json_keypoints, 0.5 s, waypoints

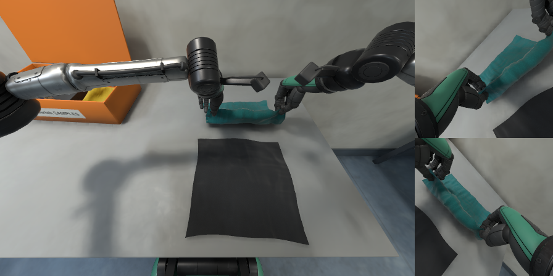R 513 -224 83, -1 -1 -100, 97 24 -2, 0, tips 15 44 122, 18 58 125, 3 55 124, -13 52 121, -27 53 109. L 527 -23 61, 0 2 -100, -99 17 0, 0, tips 15 -45 121, 19 -58 125, 4 -56 124, -13 -53 122, -27 -55 110. Base. Head 0 38. Camera 197 0 369, 60 0 -80, 0 -100 0
{"right": {"points": [514.4, -222.9, 202.6, 503.1, -226.7, 82.8, 522.5, -221.8, 82.5], "thumb": [14.7, 44.3, 122.1], "index": [18.1, 57.9, 125.2], "middle": [3.5, 54.8, 124.0], "ring": [-12.7, 51.7, 121.3], "little": [-27.2, 53.3, 109.1]}, "left": {"points": [527.0, -24.8, 181.2, 517.5, -20.9, 61.2, 537.2, -24.2, 61.2], "thumb": [15.2, -45.0, 121.2], "index": [19.3, -58.4, 124.6], "middle": [4.1, -55.8, 123.5], "ring": [-12.7, -52.7, 121.8], "little": [-27.3, -54.7, 109.6]}, "base": [0.0, 0.0, 0.000], "head": [-0.001, 0.665]}

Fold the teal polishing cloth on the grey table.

{"right": {"points": [519.9, -222.6, 199.6, 508.5, -226.4, 79.8, 527.9, -221.5, 79.5], "thumb": [19.9, 71.5, 107.3], "index": [19.6, 38.2, 117.0], "middle": [4.6, 48.6, 121.2], "ring": [-12.7, 51.6, 121.3], "little": [-27.1, 53.3, 109.1]}, "left": {"points": [532.0, -24.5, 179.5, 522.3, -20.5, 59.6, 542.0, -23.8, 59.5], "thumb": [19.0, -68.9, 108.3], "index": [19.6, -40.7, 117.3], "middle": [4.5, -49.2, 120.5], "ring": [-12.7, -53.4, 121.1]}, "base": [0.0, -0.1, 0.000], "head": [0.001, 0.665]}
